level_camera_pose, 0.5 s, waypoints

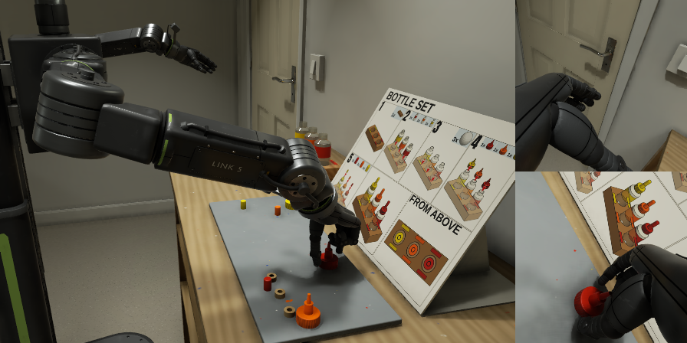R 120 374 651, 0 100 0, 75 0 66, 28, tips 13 11 105, 13 68 105, 5 36 62, -8 34 55, -18 33 50. L -169 152 1501, 74 61 -26, -33 0 -94, 81, tips 13 10 103, 18 -89 104, 3 -90 105, -11 -90 102, -24 -88 86. Base. Camera 406, 0 33 94, 100 0 0
R530593413500600500575500566028t500500500i500500500m500500500r500500500l500500500 L458538625574561474467500406081t500500500i500500500m500500500r500500500l500500500 B500500500

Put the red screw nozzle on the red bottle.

R530595413501600500575500566024t500504500i500496500m499500500r500500499l501500500
